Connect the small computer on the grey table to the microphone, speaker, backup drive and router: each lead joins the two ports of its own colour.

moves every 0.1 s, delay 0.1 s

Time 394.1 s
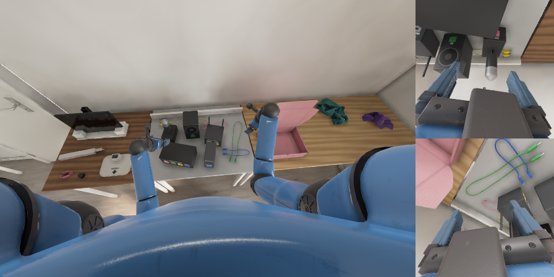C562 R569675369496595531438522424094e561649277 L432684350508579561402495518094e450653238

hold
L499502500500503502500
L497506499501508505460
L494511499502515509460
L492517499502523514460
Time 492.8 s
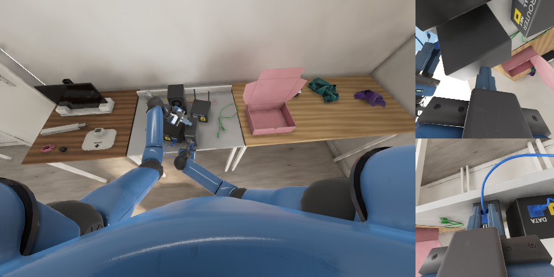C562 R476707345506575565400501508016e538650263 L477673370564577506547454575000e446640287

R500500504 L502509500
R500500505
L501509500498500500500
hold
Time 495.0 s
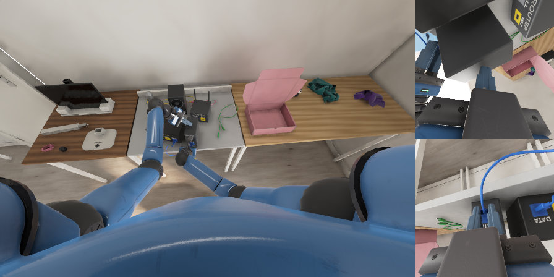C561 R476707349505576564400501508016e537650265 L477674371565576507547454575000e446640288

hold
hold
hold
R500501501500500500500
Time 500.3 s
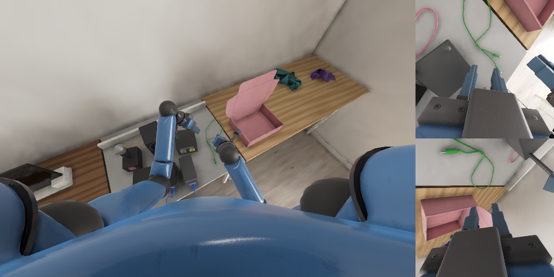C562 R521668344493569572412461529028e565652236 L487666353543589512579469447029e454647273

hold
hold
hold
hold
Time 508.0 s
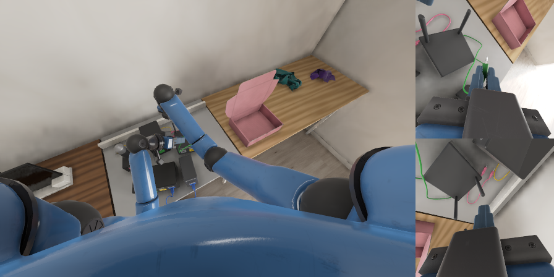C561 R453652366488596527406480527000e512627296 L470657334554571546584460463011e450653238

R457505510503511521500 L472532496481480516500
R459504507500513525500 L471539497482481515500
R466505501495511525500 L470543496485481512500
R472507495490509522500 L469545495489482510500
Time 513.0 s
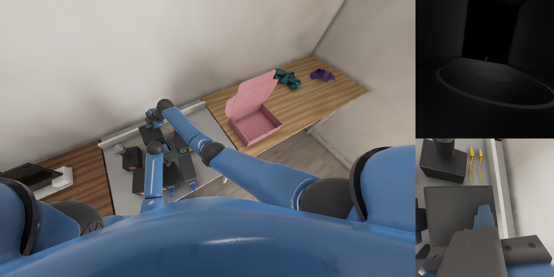C561 R417666362435576507454454576000e509622300 L431705336484594530587499549024e449654239

R499508500 L499498500
R499506500 L500493498
R500502500 L502489496
R503497499 L502486496
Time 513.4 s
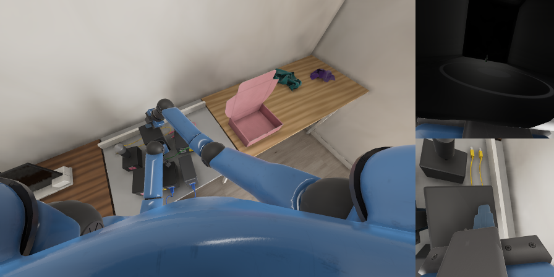C561 R417666361436576507454455576000e509622300 L432704335484594530587499549024e449654238

R508489499 L503488496500501501500
R516483498502501499500 L505490497499505502500
R528486496504502498500 L510489498498512504500
R539492495505502497500 L516486499497520506500
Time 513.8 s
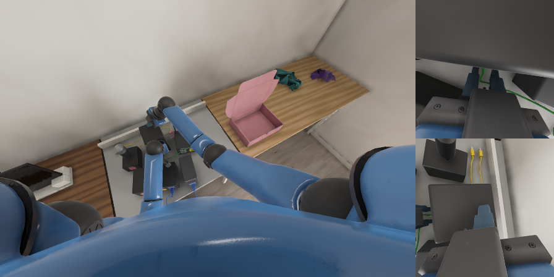C562 R421662360437577508454454576000e513625297 L434699333484594530589501546024e450653236

R547496495507503497500 L520483499496526507500
R552499495508504496500 L522481500496530508500
R554500494508504495500 L523482501496531509500
R553499495508503496500 L523483501495531509506
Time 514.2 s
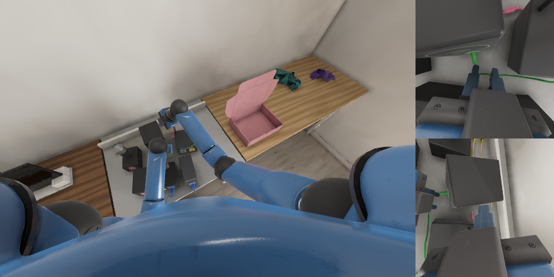C562 R441660358441579519455449573000e524638289 L442691333485594531599513509024e450653237

R553500494508503496500 L525485501494531509500
R553500494507504495500 L526488501494531508500
R552500494507503495500 L527490501494531508500
R551500494507503495500 L527492501494531508500
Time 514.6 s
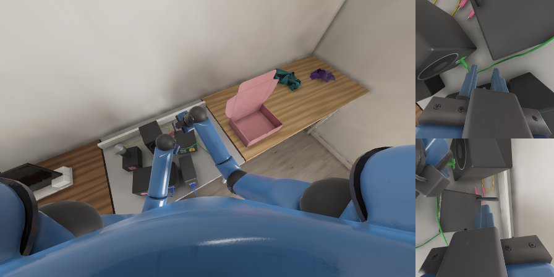C562 R464659356448579531455443569000e537646278 L453684334487594530589524462030e450653241

R550500494506503496500 L527494503494531508500
R550500494505503496500 L527497503494531507500
R549500494506503495500 L527499504494532506500
R548500494506503495500 L527501504494532506500
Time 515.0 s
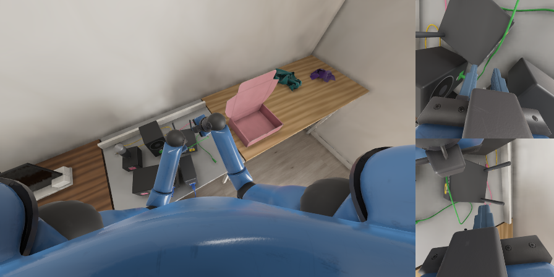C562 R487659353454579541455440566000e547651268 L465682335489596527557528423030e452653247

R548500494505503496500 L528503504494531506500
R547499494505503496500 L528505505494531505500
R545499494505503495500 L528507505493532504500
R544500494505503495500 L528509505493532504500
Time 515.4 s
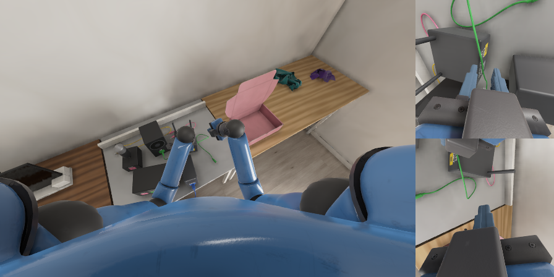C562 R511659350462577551454437562000e556653254 L479684337493597521505522402030e456652255

R542500494504503496500 L529511505492532503500
R540499494504503496500 L529512504491532501500
R537499494503502496500 L529514504491531500500
R535500494502502496500 L529517505490531499500
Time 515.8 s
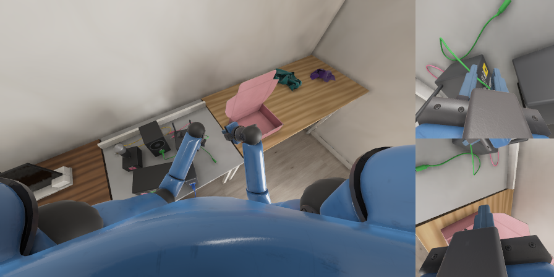C562 R527658348468576557453435560000e557653247 L490688339497599512462510408030e460650262

R532500495502502497500 L529519505489531498500
R528500496501502497500 L529520505490530496500
R523500497501502497500 L528520504490529495500
R518500497501502498500 L525519504491527494500
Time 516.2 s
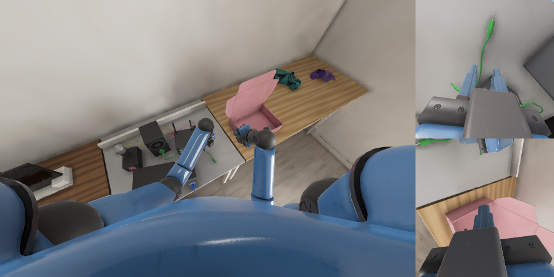C562 R542658346473576559451436559000e557653242 L503697342502600496424499435030e466646273

R512500498501501498500 L519514503494520495500
R507500499 L512509502496513496500
L505504501
R500499499
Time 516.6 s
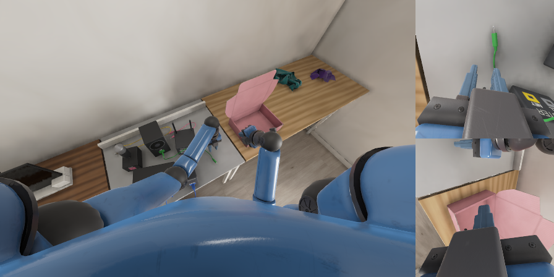C562 R548658345476576561450437559000e556653240 L512703343506599484407499463030e472640282

L500500500500500500500
hold
hold
L500499493501495500500
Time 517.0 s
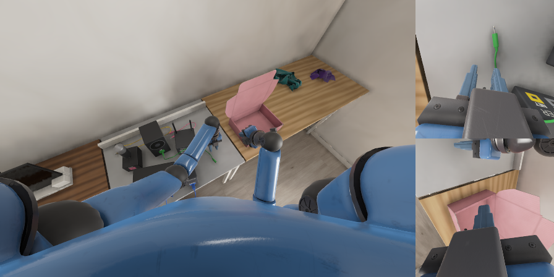C562 R548658345476576561450437559000e556653240 L513704343506598483407500464030e472640282

L500499486501490500500
L500500476500483500500
L501500470500478500500
L501500473500482500500
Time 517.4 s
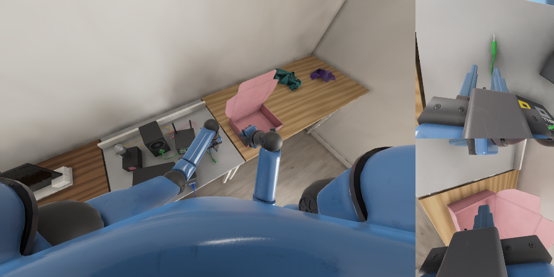C562 R548658345476576561450437559000e556653240 L513703337509599485413500450030e469644275

L501500482500488500500
L501500492500494500500
L500500498499498500500
hold
